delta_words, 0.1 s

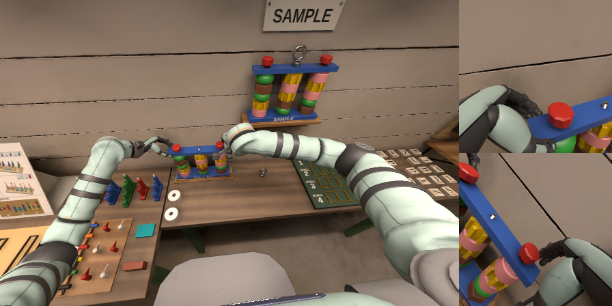R -7 439 413, -4 99 14, -27 -14 95, 75, tips 13 -2 105, 18 87 104, 4 84 105. L -236 453 424, 69 72 7, 10 0 -100, 31, tips 13 -16 104, 18 -60 105, 4 -61 105. Base. Head -6 46. Camera 633, 0 74 67, 100 0 0

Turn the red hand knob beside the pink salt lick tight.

R right 2 near 15 tipaway 0 close 6t500501500i499490502m499498500 L left 1 down 1 tipaway 0 close 15t500487497i499507498m500503499 B500500500
